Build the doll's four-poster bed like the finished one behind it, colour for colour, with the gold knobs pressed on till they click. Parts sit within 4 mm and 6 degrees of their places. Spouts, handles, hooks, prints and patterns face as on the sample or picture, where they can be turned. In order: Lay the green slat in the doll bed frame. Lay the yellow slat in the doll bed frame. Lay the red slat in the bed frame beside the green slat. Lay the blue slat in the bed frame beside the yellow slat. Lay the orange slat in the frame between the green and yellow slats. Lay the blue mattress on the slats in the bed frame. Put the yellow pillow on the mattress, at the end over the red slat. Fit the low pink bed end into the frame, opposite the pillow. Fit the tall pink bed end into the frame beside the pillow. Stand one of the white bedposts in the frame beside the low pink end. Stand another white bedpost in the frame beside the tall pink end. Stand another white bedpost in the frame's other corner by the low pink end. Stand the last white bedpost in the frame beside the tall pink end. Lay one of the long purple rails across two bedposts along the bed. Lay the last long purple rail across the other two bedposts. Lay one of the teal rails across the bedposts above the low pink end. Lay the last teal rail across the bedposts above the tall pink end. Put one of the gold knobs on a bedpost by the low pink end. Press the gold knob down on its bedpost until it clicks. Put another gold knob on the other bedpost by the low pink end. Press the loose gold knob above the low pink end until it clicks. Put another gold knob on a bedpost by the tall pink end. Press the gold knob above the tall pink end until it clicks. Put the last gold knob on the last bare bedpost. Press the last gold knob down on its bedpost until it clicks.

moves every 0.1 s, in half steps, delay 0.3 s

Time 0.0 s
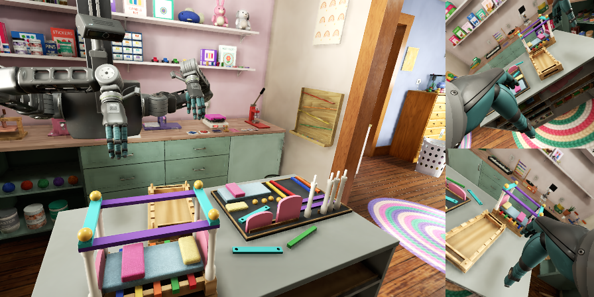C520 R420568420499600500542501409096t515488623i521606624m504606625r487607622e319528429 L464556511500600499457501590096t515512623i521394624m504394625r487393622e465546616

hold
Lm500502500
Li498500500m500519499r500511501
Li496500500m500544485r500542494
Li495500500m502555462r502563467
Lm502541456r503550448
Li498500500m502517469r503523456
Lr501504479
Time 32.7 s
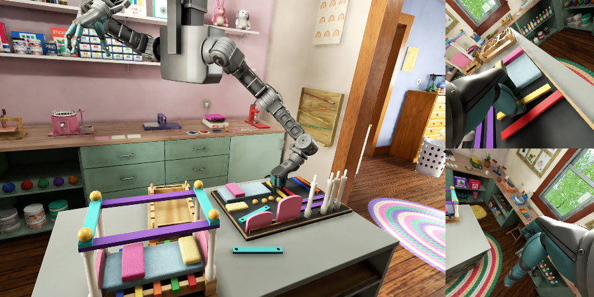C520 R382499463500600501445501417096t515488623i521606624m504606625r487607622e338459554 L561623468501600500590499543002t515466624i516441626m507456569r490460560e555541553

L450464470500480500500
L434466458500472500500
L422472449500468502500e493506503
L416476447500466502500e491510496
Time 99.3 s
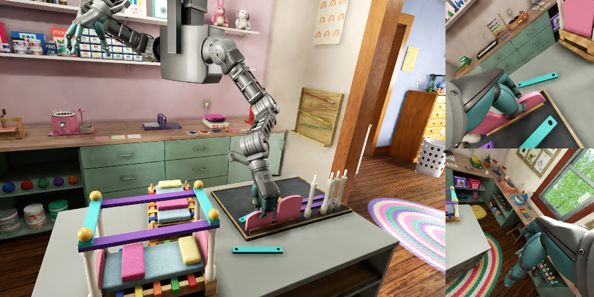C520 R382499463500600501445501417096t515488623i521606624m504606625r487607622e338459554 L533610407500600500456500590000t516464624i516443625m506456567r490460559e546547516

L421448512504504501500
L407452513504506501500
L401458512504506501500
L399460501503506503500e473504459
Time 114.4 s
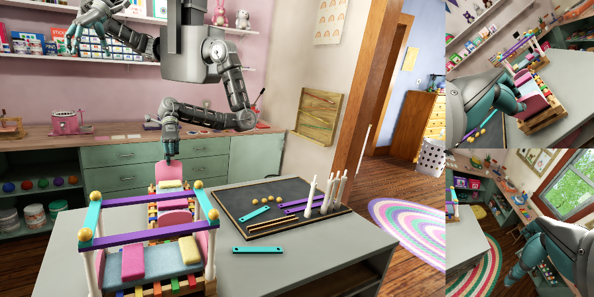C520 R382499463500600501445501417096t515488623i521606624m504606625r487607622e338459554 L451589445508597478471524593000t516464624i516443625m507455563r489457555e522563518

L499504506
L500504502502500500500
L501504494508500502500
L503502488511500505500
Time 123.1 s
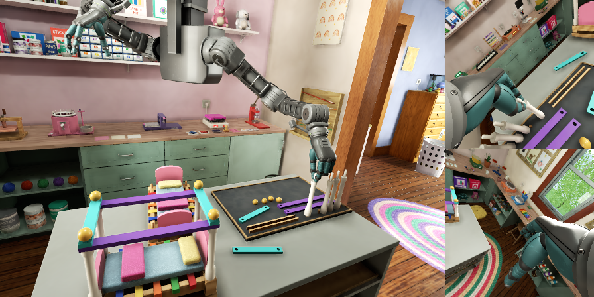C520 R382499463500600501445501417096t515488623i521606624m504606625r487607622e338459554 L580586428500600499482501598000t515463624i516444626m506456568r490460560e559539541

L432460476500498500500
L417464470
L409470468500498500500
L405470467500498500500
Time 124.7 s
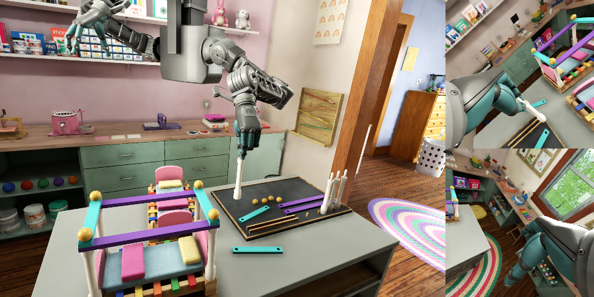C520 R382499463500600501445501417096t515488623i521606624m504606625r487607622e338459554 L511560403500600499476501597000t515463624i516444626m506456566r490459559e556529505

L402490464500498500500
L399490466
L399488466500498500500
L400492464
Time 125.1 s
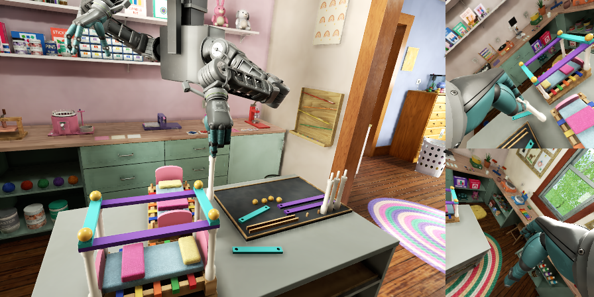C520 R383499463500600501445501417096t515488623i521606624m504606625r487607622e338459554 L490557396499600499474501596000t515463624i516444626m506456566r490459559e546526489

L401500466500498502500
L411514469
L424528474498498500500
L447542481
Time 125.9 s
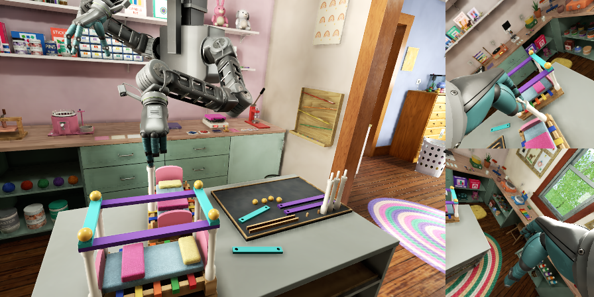C520 R382499463500600501445501417096t515488623i521606624m504606625r487607622e338459554 L454563383500600500471500596000t515463624i516444626m506456566r490459559e509534473

L502506500
hold
L500500500
hold
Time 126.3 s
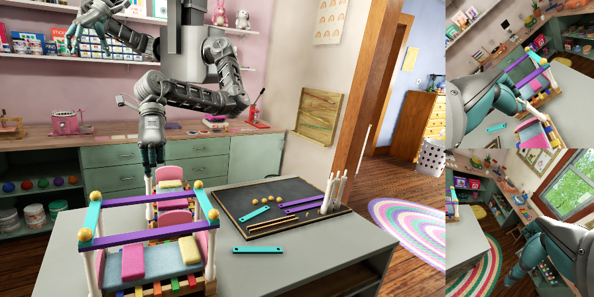C520 R382499463500600501445501417096t515488623i521606624m504606625r487607622e338459554 L452568383500600499471500596000t515463624i516444626m506456566r490459559e507535474

hold
hold
L504500501496500499500
L505500503494500499500
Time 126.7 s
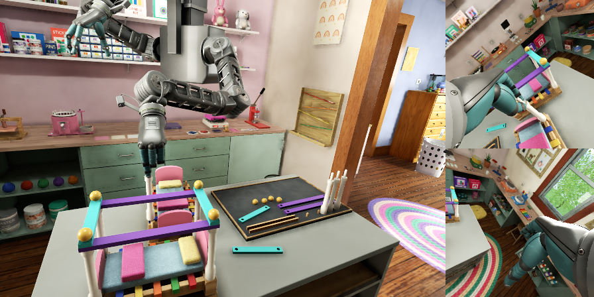C520 R382499463500600501445501417096t515488623i521606624m504606625r487607622e338459554 L453568383499600499471500596000t515463624i516444626m506456566r490459559e507536474

L505502503494500499500
L504502501494500499500
L504502501494500499500
hold
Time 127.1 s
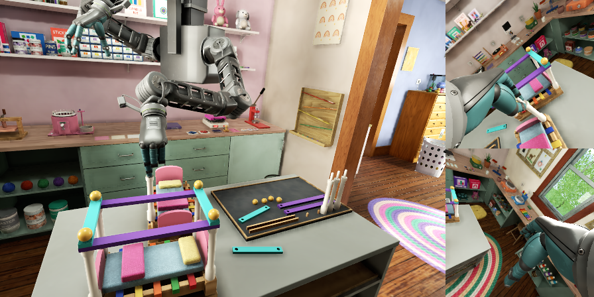C520 R382499463500600501445501417096t515488623i521606624m504606625r487607622e338459554 L453568383500600497471503596000t515463624i516444626m506456566r490459559e508536474

hold
hold
hold
L500500502498498501500
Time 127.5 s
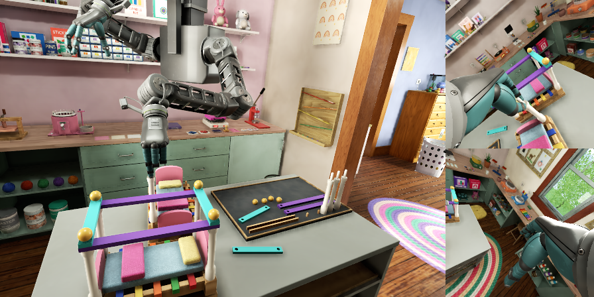C520 R382499463500600501445501417096t515488623i521606624m504606625r487607622e338459554 L454569383501600493471507595000t515463624i516444626m506456566r490459559e510537475

hold
L502504500
L502508500
L500510500
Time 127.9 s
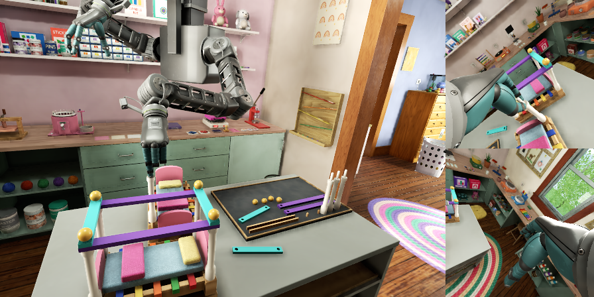C520 R382499463500600501445501417096t515488623i521606624m504606625r487607622e338459554 L454569383500600492470507595000t515463624i516444626m506456566r490459559e510537475

L498512500
L500510500
L500510500
L500514502t500495499i501507497r500499499
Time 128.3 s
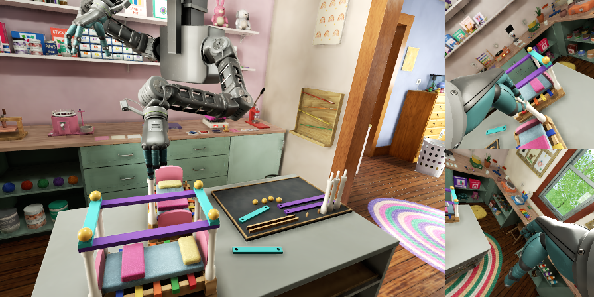C520 R382499463500600501445501417096t515488623i521606624m504606625r487607622e338459554 L454570383500600492470507595000t515463624i516444626m506456566r490459559e510537476

L500514502
L501516502
L501518502500500500500
L501518504
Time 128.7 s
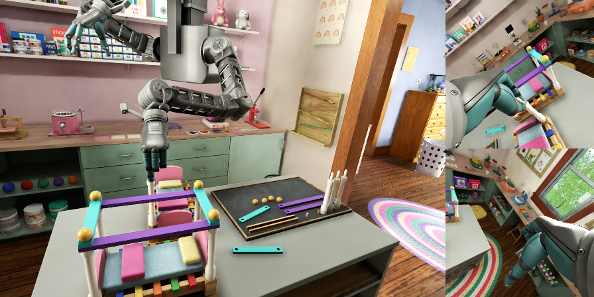C520 R382499463500600501445501417096t515488623i521606624m504606625r487607622e338459554 L454572383500600492470508595000t515463624i516445625m506456566r490458558e510538476

L501520504
L501520504
L503520505
L503518505
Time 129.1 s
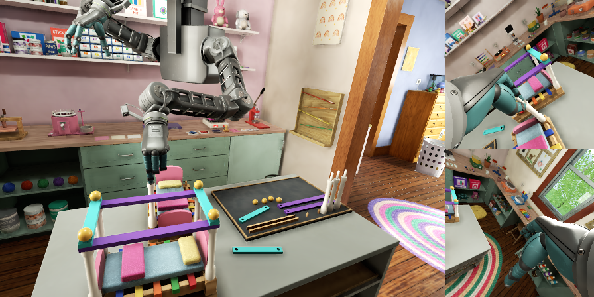C520 R382499463500600501445501417096t515488623i521606624m504606625r487607622e338459554 L454574383500600492470508595000t515463624i516444625m506456566r490458558e510539477

hold
L501514504
L501510504
L501506502
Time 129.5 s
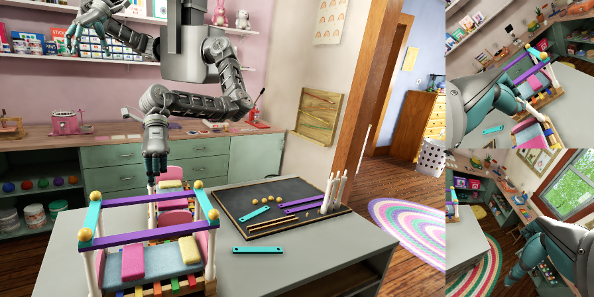C520 R382499463500600501445500417096t515488623i521606624m504606625r487607622e338459554 L454575383500600492470508595000t515462624i516444625m506456566r490458558e511539477

L501504502
L500500500
L500498500
L500496498
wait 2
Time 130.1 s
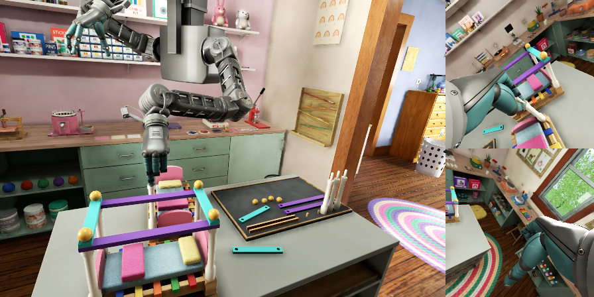C520 R382499463500600501445501417096t515488623i521606624m504606625r487607622e338459554 L454575383500600492470508595000t515463624i516444625m506456566r490458558e510539477

hold
L500498500
Lt501496499i501504499
L500498500t500499500i500501500
L500496500t500501500i500499500
Lt500503500i500497500
Lt500505500i499495500
Lt500506500i499494500m500500502r500501504
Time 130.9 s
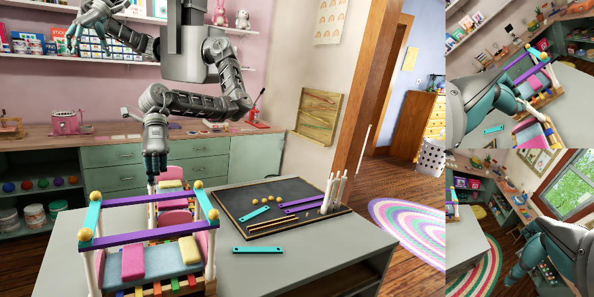C520 R382499463500600501445501417096t515488623i521606624m504606625r487607622e338459554 L454575383500600492470508595000t515464624i516444625m506456566r490458558e510539477

L500496500t500504500m500499504r500501505
L500480500m500500504r500501506
L502464500m500499504r500501504e506484491
L506458501i500499500m500500502r500501503
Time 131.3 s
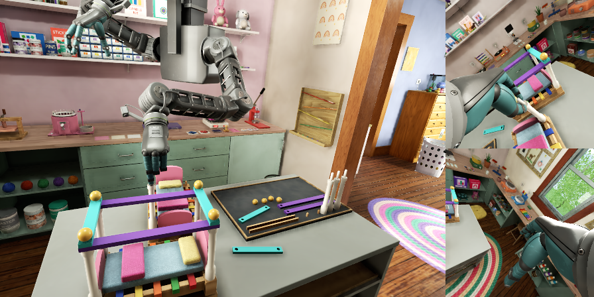C520 R382499463500600501445501417096t515488623i521606624m504606625r487607622e338459554 L454574383500600492470508595006t515468625i516439625m506456566r490458558e510539477

L513460505m500500502
L534468512m500500502r500500501
L559474520502502500500
L581484529m500500502
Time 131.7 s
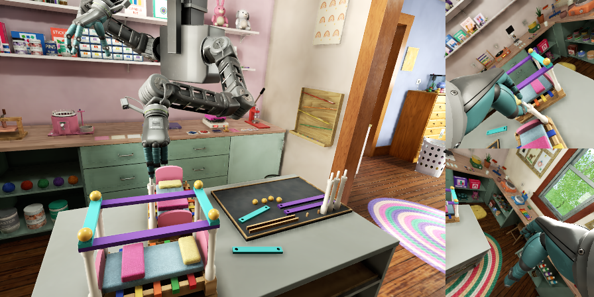C520 R382499463500600501445501417096t515488623i521606624m504606625r487607622e338459554 L455567383500600492470508595009t515470624i515437625m506456571r490460565e511536475

L595492535502504499500
L600496536
L601496534502502500500m500501501
L597498535502502500500e596448545
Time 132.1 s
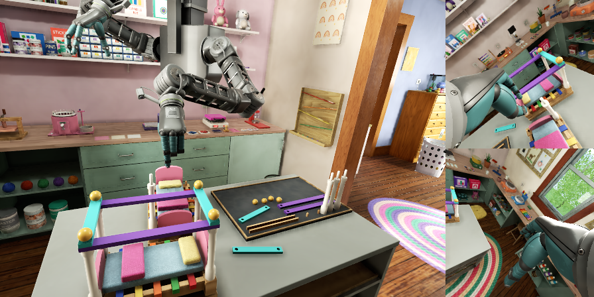C520 R382499463500600501445501417096t515488623i521606624m504606625r487607622e338459554 L466562388500600492471507595009t515470624i515436625m507456573r490460566e523534479

L593498534502502500500e583454548
L591498534502504500500e557498563
L595500535e535536576
L602504538504502499500e528538581
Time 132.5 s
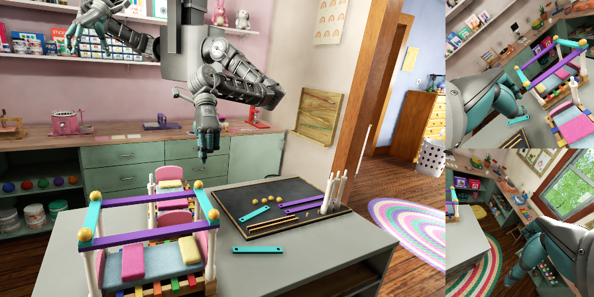C520 R382499463500600501445501417096t515488623i521606624m504606625r487607622e338459554 L488561395500600493473507596009t515470624i515436625m507457574r490460566e545526488

L605504535e527526578
L605504535
L602504536502502500500
L600506536
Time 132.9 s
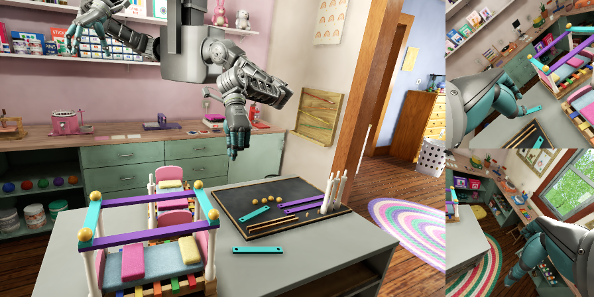C520 R382499463500600501445501417096t515488623i521606624m504606625r487607622e338459554 L509561403499600495476505597009t515470624i515436625m507457574r490460566e555530504

L601508534502502499500
L601510534502502499500
L601510534e509502556
L600512536500502500500
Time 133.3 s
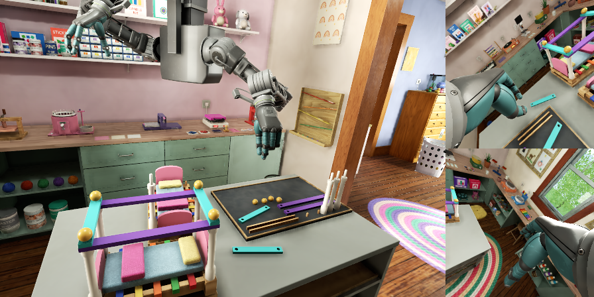C520 R382499463500600501445501417096t515488623i521606624m504606625r487607622e338459554 L531562411499600496477504597009t515470624i515436625m507457574r490460566e559534521

L600514536502504500500
L598514536
L599514534
L598516536502502499500
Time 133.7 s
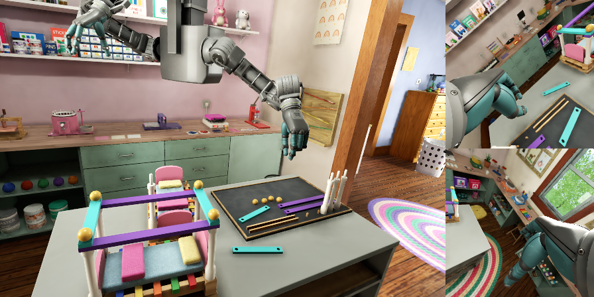C520 R382499463500600501445501417096t515488623i521606624m504606625r487607622e338459554 L554564419499600497478503598009t515470624i515436625m507457574r490460566e560536533

L598516536
L595520533502502500500
L589526531502502500500e505490512
L570530525e504492507
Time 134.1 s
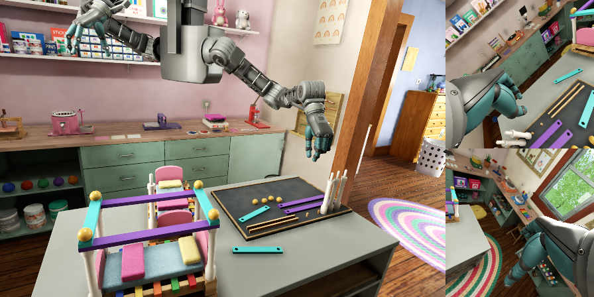C520 R382499463500600501445501417096t515488623i521606624m504606625r487607622e338459554 L575567428499600498480502598009t515470624i515436625m507457574r490460566e561535541

L549532518
L525532508
L508528502
L500518500
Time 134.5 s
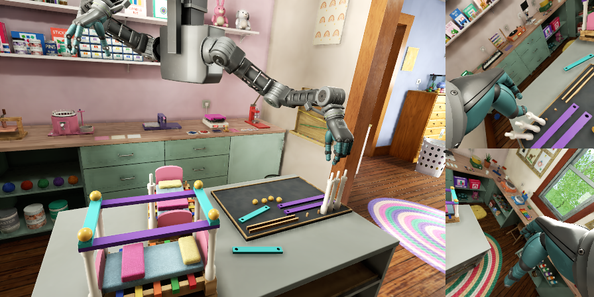C520 R383499463500600501445501417096t515488623i521606624m504606625r487607622e338459554 L594573434499600499482501598009t515470624i515436625m507457574r490460566e562534543

L500508500500502500500
hold
hold
hold
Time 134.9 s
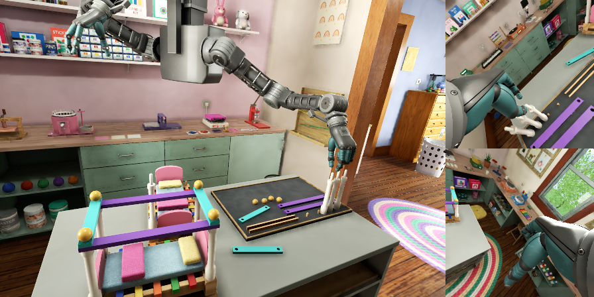C520 R382499463500600501445501417096t515488623i521606624m504606625r487607622e338459554 L598579436499600499482501598009t515470624i515436625m507457574r490460566e561535543

L500508500500500498500
L500518500
L498524501
L498524501
L500526500
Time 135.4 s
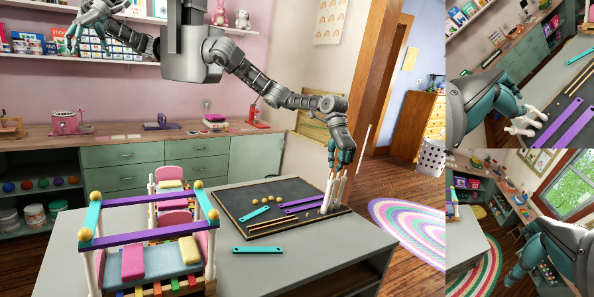C520 R382499463500600501445501417096t515488623i521606624m504606625r487607622e338459554 L598579436500600499483501598009t515470624i515436625m507457574r490460566e561535543

L502524500
L500522500
L500520500
hold
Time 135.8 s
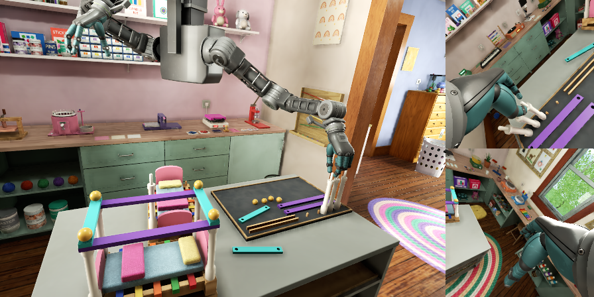C520 R382499463500600501445501417096t515488623i521606624m504606625r487607622e338459554 L598585436500600499482501598009t515470624i515436625m507457574r490460566e560537542

L500502500
hold
hold
Lt501497500i500501500
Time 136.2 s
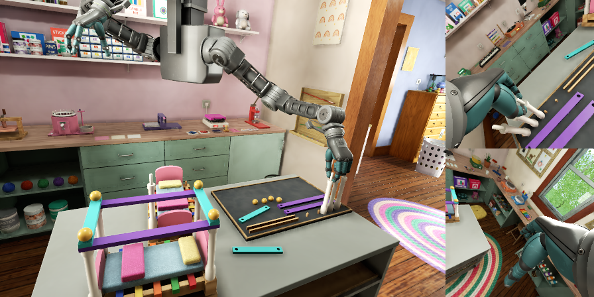C520 R382499463500600501445501417096t515488623i521606624m504606625r487607622e338459554 L598589436500600499482501598009t515470624i515436625m507457574r490460566e559538542

Lt501493498i501506498m500500498r500500498
Lt500498500i500501500m499500500r500500501
Lt500496499i500504499m500500498r500500499
Lt500497499i500503499m500500497r500500497
Lt500501501i500500501m500500501r500500501
Lt500499500i500499500m500500501r500500501
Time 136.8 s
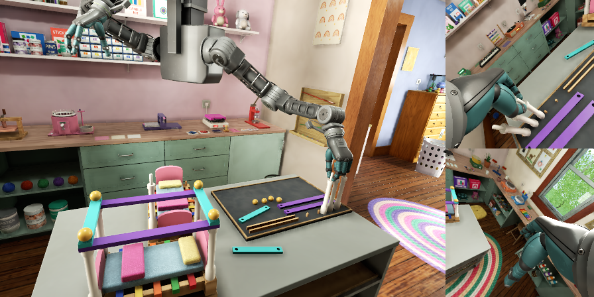C520 R382499463500600501445501417096t515488623i521606624m504606625r487607622e338459554 L598589436500600499482501598003t515466624i516439625m506457574r490460565e559538542

Lt500497499i500502499m500500499r500499499
Lt500496500i500503500m500499501r500500501
Lt500498501i500500501
Lt500503501i500496501
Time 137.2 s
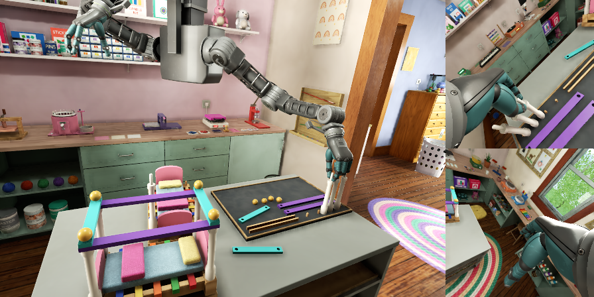C520 R382499463500600501445501417096t515488623i521606624m504606625r487607622e338459554 L598589436500600499482501598001t515465624i516440625m506457573r490460565e559538542

Lt500498499i500501499m500500499r500500499
Lt500494498i500506498m500500497r500500497
hold
Lt500501501i500497501m500500502r500500501
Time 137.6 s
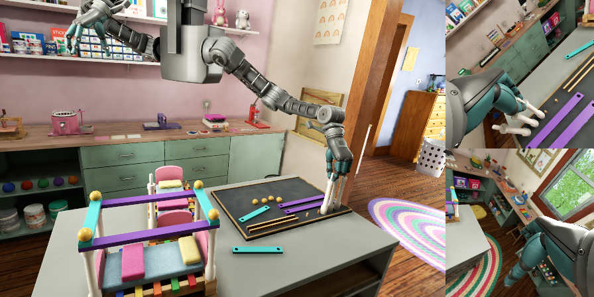C520 R382499463500600501445501417096t515488623i521606624m504606625r487607622e338459554 L598589436500600499482501598001t515464624i516440625m506456574r490460566e559538542

Lt500498499i500501499m500501501r500500501
Lt501496499m500500498r500499498
Li500504499m500500497r500500497
Lm500500497r500500497
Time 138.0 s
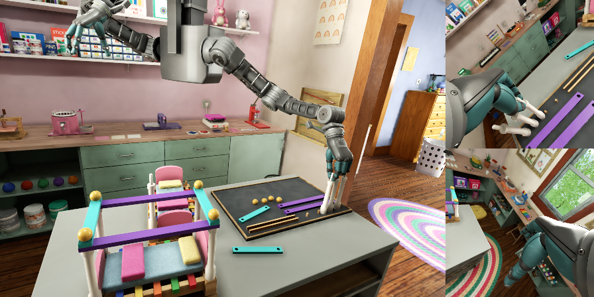C520 R382499463500600501445501417096t515488623i521606624m504606625r487607622e338459554 L598589436500600499482501598000t515462624i516441625m506456573r490460564e559538542

Lm500500497r500500497
Lt500496499m500500497
L500490500m500500497r500499498
L500472502m500500497
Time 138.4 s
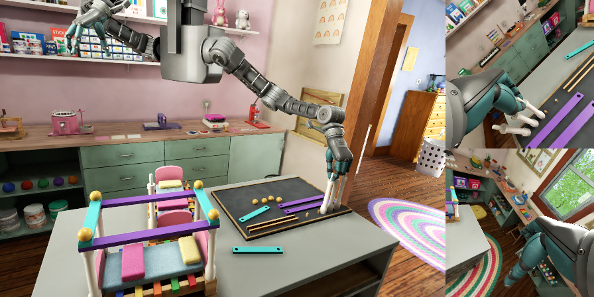C520 R382499463500600501445501417096t515488623i521606624m504606625r487607622e338459554 L598589436500600499482501598000t515461624i516442624m507456570r490460561e559538542

L492458498r500499499
L481456492500504500500
L461456483500508500500
L437456473500512500500
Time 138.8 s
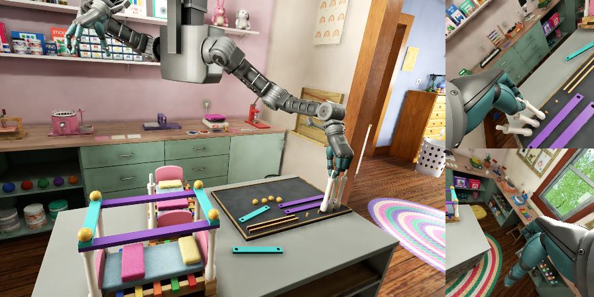C520 R382499463500600501445501417096t515488623i521606624m504606625r487607622e338459554 L597585436500600499482501598000t515461624i516442625m507456566r490458559e559537543

L420458467500518500500
L410460462500520500500
L406464461502520500500e508486473
L405466459502520500500e510484467
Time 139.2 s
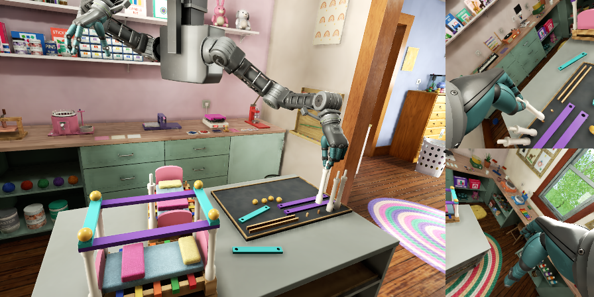C520 R382499463500600501445501417096t515488623i521606624m504606625r487607622e338459554 L587575431500600499490501599000t515461624i516442625m507456565r490458558e561535542

L405466459500520500500e507486463
L404466461500520502500e504488458
L404466463500520502500e503486453
L402466464500520500500e503482451
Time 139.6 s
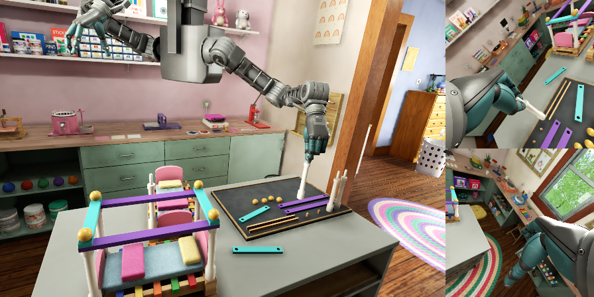C520 R382499463500600501445501417096t515488623i521606624m504606625r487607622e338459554 L566567422501600500505500600000t515461624i516442625m507456565r490458558e562533536

L401468468500522500500e503480451
L399468474500522500500e501478453
L400468480500522502500e498478454
L398468486500522502500e498476454
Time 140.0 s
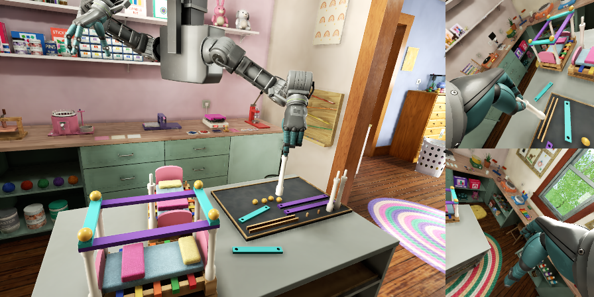C520 R382499463500600501445501417096t515488623i521606624m504606625r487607622e338459554 L545559414501600499520500598000t515461624i516442625m507456565r490458558e563530526

L397470492500522500500e498474454
L396470498500522500500e498468454
L396472506500522502500
L396474513500522500500
